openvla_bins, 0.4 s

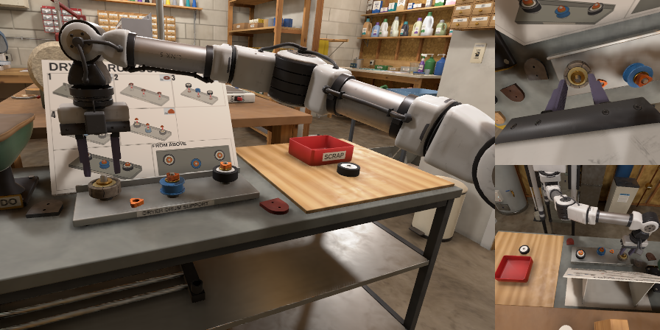R -278 5 593, -4 94 35, 91 -11 40, 40. Base. Camera 1105, 4 -94 -35

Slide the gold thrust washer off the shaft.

128 139 132 128 128 128 93 128 128 128
